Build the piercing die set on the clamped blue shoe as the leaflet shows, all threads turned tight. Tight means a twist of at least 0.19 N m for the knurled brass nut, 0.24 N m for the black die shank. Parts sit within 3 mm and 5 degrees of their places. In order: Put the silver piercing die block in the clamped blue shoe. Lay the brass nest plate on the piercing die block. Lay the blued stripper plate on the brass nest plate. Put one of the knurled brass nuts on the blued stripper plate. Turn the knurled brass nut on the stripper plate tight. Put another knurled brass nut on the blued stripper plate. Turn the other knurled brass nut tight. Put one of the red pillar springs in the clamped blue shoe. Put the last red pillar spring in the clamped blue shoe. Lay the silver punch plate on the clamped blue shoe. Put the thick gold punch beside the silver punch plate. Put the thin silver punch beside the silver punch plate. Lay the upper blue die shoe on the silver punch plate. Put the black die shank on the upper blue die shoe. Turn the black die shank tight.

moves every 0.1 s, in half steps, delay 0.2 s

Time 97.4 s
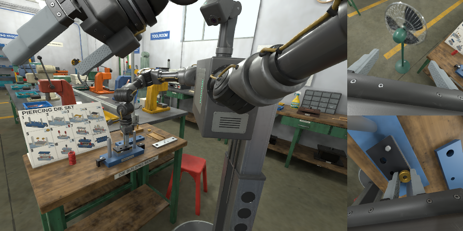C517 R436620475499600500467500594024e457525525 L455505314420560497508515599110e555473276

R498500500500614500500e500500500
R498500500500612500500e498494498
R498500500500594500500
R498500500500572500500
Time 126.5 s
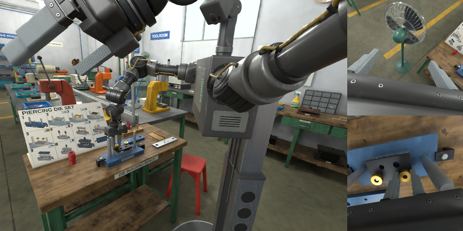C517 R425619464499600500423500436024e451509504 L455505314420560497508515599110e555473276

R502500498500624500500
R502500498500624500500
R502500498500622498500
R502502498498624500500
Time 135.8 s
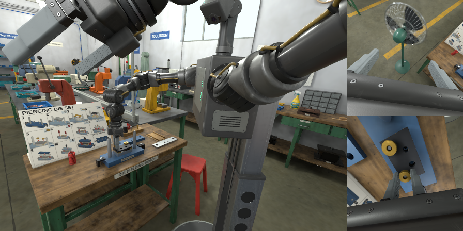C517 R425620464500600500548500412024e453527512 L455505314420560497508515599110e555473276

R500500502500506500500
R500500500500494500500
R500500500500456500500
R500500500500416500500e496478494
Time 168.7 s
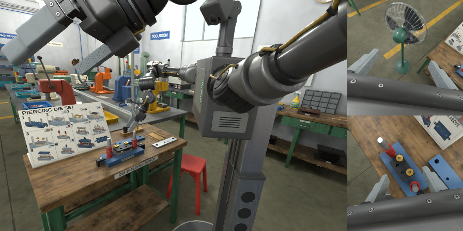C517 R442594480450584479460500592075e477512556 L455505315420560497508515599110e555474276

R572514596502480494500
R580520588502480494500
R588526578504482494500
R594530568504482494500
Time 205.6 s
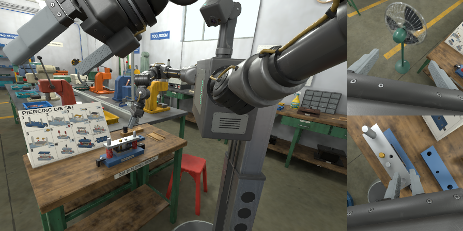C517 R439595484469594484455500589022e472514551 L455505315420560497508515599110e555474276

R486524576516474478540
R484534574516474480533
R486554570516476480500
R486568566516478482500
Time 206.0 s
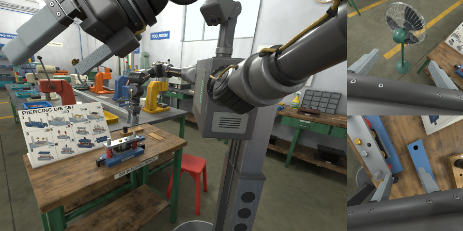C517 R436598499486598489440500580065e476511555 L455505314420560497508515599110e555474276

R488582552514482486500
R492586538510488490500
R496578522506494496500
R498564512504496498500
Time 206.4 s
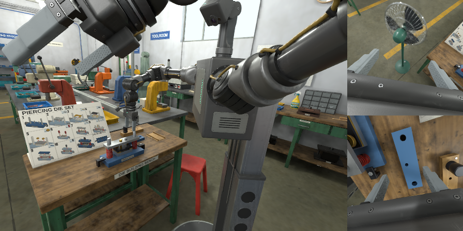C517 R433614511499600498429501570076e472518551 L455505314420560497508515599110e555474276

R498544506
R500528502
R500512500
hold
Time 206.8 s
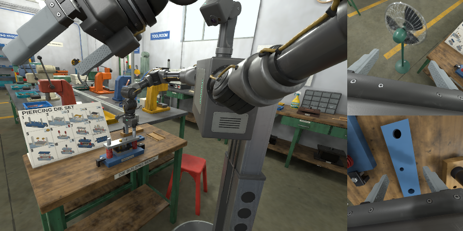C517 R433624513501600500427501569076e471524549 L455505315420560497508515599110e555474276

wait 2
R500506500
R500512500
R502526500
R502534500
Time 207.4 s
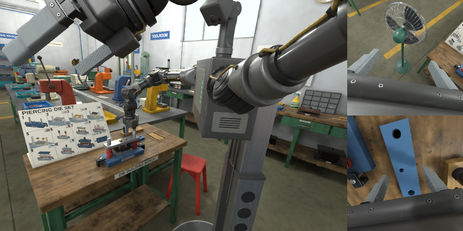C517 R433625513500600500427500569076e471525549 L455505314420560497508515599110e555474276

R502542500
R498540500500502502500e494518490
R500532502
R500518502
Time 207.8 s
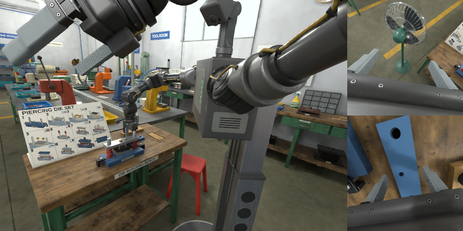C517 R433632513501600500427500569076e470530547 L455505314420560497508515599110e555474276

R500508500
hold
hold
R500500500500498500460
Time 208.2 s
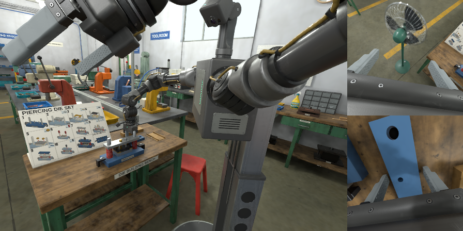C517 R433636513500600500428500569076e470531547 L455505314420560497508515599110e555474276

R500500500500500500460
R500498500500500500460
R500498500500500500460
R502500500500500500460
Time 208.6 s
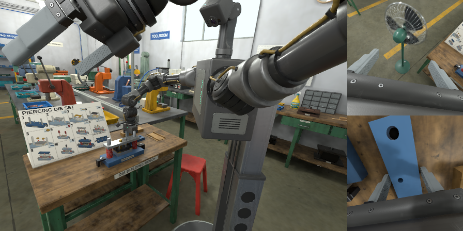C517 R433636513500600500428500569059e470531547 L455505314420560497508515599110e555474276

R502500500500500500490
R502500500500500500490
R502500500500500500490
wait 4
R500490500
R500476500
R500452498500502500500
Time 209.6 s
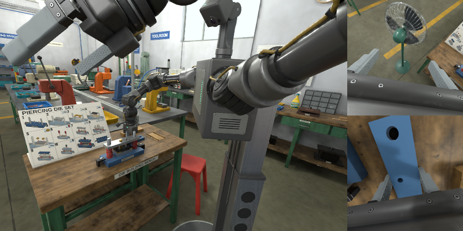C517 R433636513500600500428500569056e470531547 L455505314420560497508515599110e555474276

R498422494500508500500
R500388486500522502500
R500378478500538502500
R500384468498552502500
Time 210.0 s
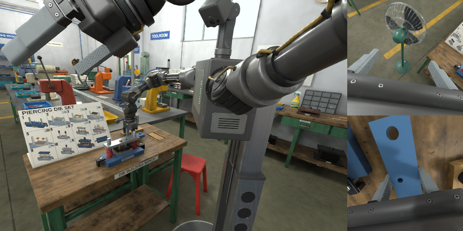C517 R433628513500600500430500572056e470527548 L454505315420560497508515598110e555474276

R500404466498560500500e494454494 Le500498500
R498418464500566500500e488440484
R498426462500568500500e484428476
R500434460500568500500e484438472
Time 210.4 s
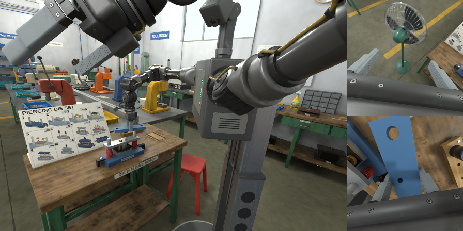C517 R433607507500600500466500594056e470514549 L454505315420560497508515599110e555473276

R500436460500568500500e486444472
R502444460500568500500e488460476
R500448464500568500500e490464478
R502456464498568500500e490462474
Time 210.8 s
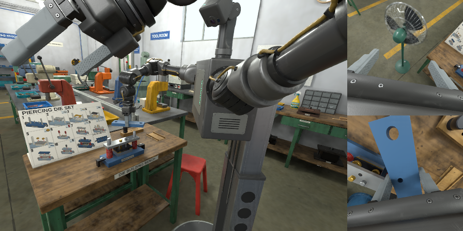C517 R433598500500600500508500600056e468506545 L455505315420560497508515599110e555474276

R500458462498568500500e490464474
R502460462500568502500e490470474
R504464462500568500500e490466470
R502466462500568500500e490468470
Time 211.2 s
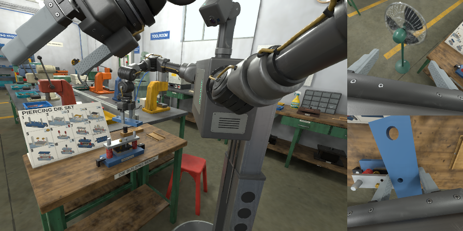C517 R433591493500600499553500585056e466500540 L454505315420560497508515599110e555473276

R500468462500570500500e488478470
R502472462500568500500e488486472
R502476464500568500500e490476468
R502478464500568500500e490476468
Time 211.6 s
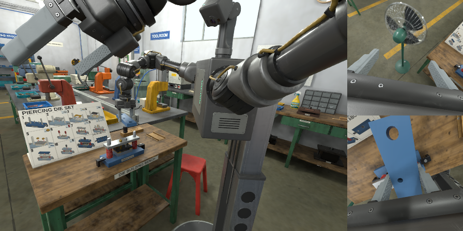C517 R433586485500600500589500546056e463495534 L454505315420560497508515599110e555473276

R502480464500570500500e490486470
R502482462500568500500e488498474
R502488462500568500500e488500474
R502494462500568500500e488488466
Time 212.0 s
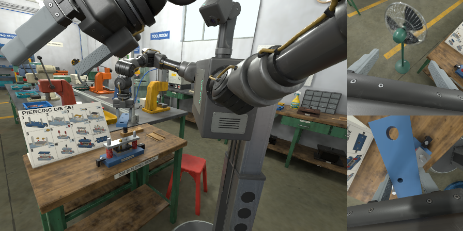C517 R433585478500600500600500500056e461493528 L455505315420560497508515599110e555474276

R502500464498566500500e488494464
R502508464500564500500e486506468
R502516468500560500500e486520474
R504528474500550500500e486528476
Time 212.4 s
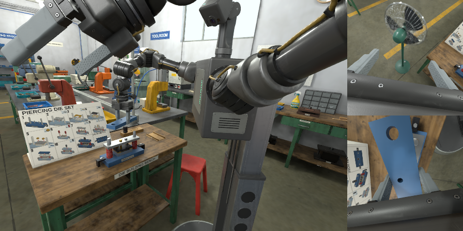C517 R433586471500600500589500455056e458494522 L454505315420560497508515599110e555474276

R502534480500536500500e488532484
R502530488500520500500e490528486
R502518494e494518492
R504504498e498506496
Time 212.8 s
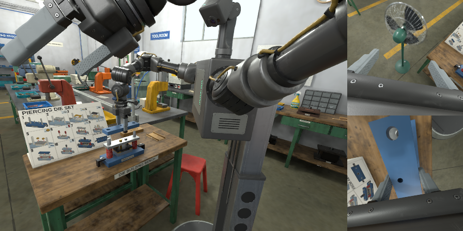C517 R433595467501600500574500432056e455501518 L454505315420560497508515599110e555474276

Re500498498
Re502492500
R502488500500502502500e502492500
Re502492502
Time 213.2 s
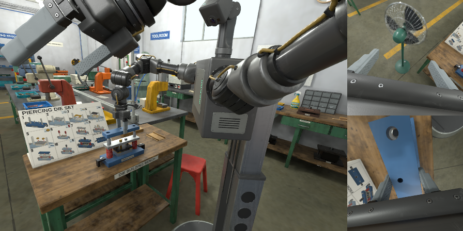C517 R433597467501600500573500432056e455502517 L454505315420560497508515599110e555474276

hold
hold
hold
hold
R504488500
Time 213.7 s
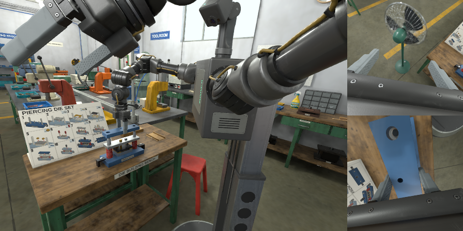C517 R433597467500600500572500431056e455502518 L454505315420560497508515599110e555474276

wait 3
R502490498
R502494498
R504498498500502498500
R504500500
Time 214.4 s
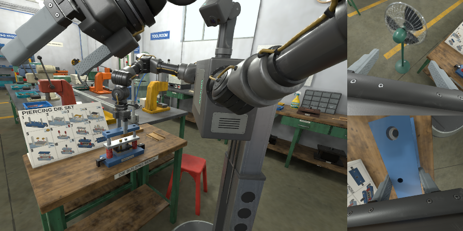C517 R433597467500600500572500431056e455502518 L454505315420560497508515599110e555474276

R504500500
R502498500e500500500
R502496500e500498498
R502496500e500498498
